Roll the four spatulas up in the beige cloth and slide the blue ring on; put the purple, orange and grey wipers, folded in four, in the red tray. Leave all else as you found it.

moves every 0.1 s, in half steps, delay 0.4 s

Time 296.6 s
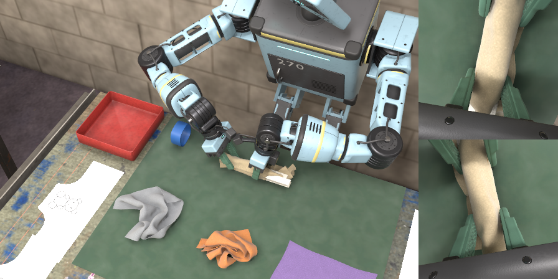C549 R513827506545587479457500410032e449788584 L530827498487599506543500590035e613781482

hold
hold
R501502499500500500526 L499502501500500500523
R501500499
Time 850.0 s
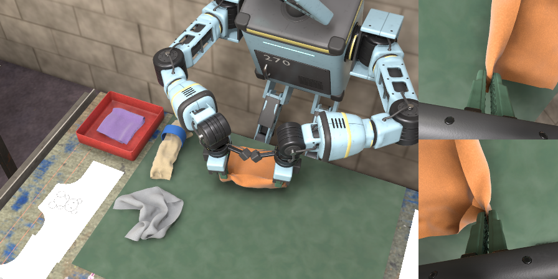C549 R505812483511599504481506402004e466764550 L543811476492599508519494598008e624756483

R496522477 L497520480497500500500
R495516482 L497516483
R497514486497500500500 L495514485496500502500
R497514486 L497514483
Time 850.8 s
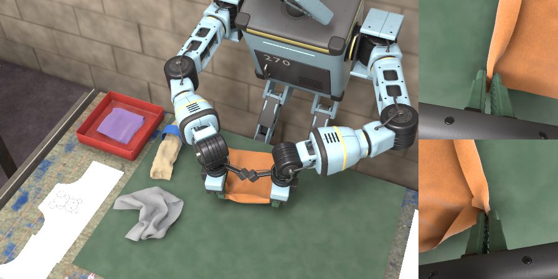C549 R503822473509600500481502402004e474768546 L541822465492600504519498598008e620760483

R500506492
R500502497
hold
hold
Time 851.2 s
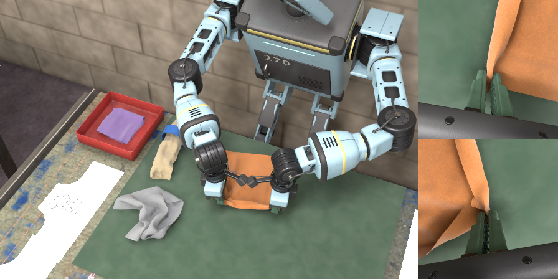C549 R502825469509600499481501402004e477770545 L541825462492600502519499598008e619762483

R499500499499500499514 L500500497499500501504
R500502497499500499511 L500502497497500500508
R500502497497500500500 L499502499497500500500
R500500497497500500505 L499502499497500500504
R499500499497500500500 L500502497497500500500
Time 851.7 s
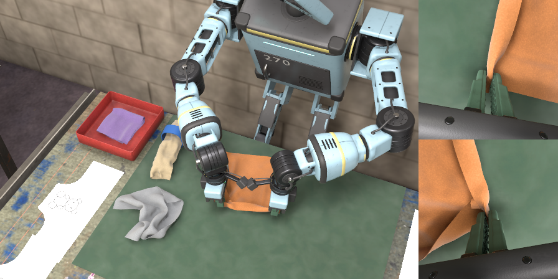C549 R502826468508600498481500402004e478770544 L540826461492600502519500598008e618762483

R500500497496500502500 L500502497496500502500
R496502493496500502500 L498500493496500502500
R494500489494500500500 L497500486493500502500
R493500488493500502500 L497500483493500502500
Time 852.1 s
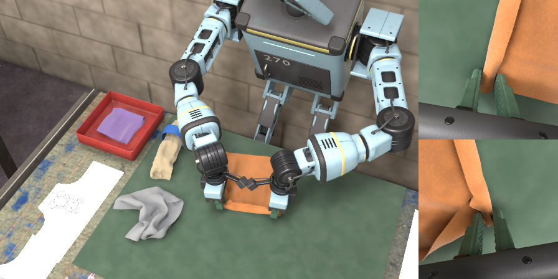C549 R502826468508600496481498402020e478770545 L540826460492600500519502598020e619762483

R491500486493500502500 L497500483493500502500
R493500488493500502500 L497500483493500502500
R493500488493500502500 L497502483493500502500
R491502486493500502500 L497502483493500502500
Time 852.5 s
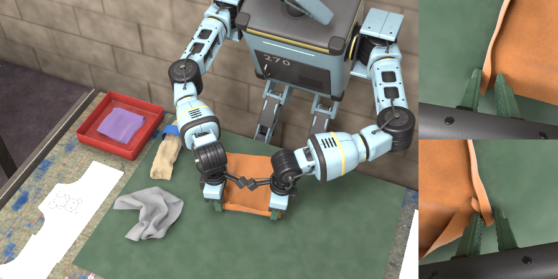C549 R501826466508599493481494402020e477770545 L540826458490599496519506598020e619762483

R491500486493500502500 L498502484493500502500e497492500
R493500488493500502500 L498500484493500502500
R491500489492500500500 L497498483493500502500
R487498493493500502500 L500498489494500500500
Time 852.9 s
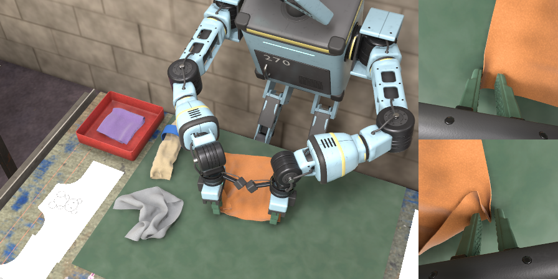C549 R500826463506599487481489402020e476770545 L539826454489599490519511598020e618762483

R484492496496500502500 L501494493
R483490498497500500500 L501490496497500500500
R482492499497500500500e486490506 L503490497496500502500
R483492501497500500500 L503490497
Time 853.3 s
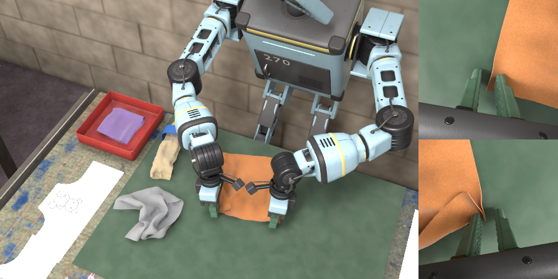C549 R498827461506598482481483403020e476771546 L539826451488598485519517597020e618761483

R483488503499500501507 L504486498497500500506
R488472513503500500500 L509470511501500499500
R492454529507500498514 L515456525507500498507
R496448537510500498500 L517448529510500498500
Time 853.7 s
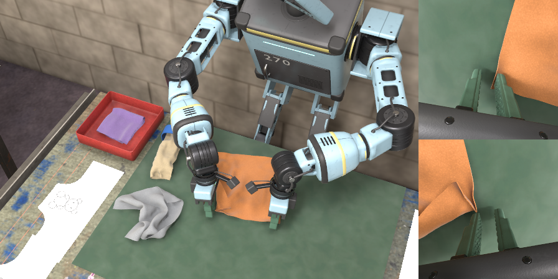C549 R494825460505598479481480404020e473769547 L539825450488598483518520596020e619761483

R497448535511500497506 L518448531513500498507
R495448534511500497500 L518448531513500498500e517472502
R497452533510500498500 L518452528510500498500e514472502
R498470520 L511470518506500497500
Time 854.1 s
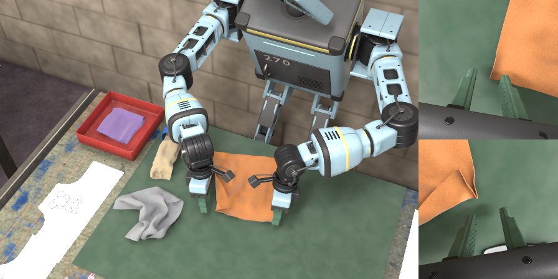C549 R491819463505598481481482403034e469766549 L541818452488598484519518597033e622758483

R499490507503500500500
hold
hold
hold
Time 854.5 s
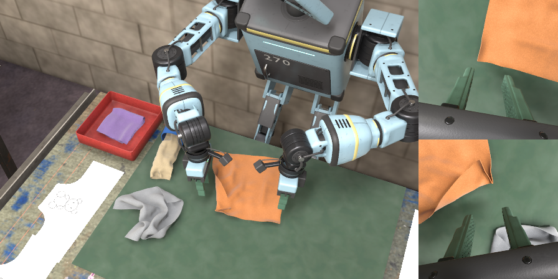C549 R490808471507599488481490402040e464761551 L545807459489599492519510598040e626752483

hold
R524516498504500501495 L499518521501500499506
R548530493506500503489 L500534541504500496512
R558536491507500504500 L502540545505500494500
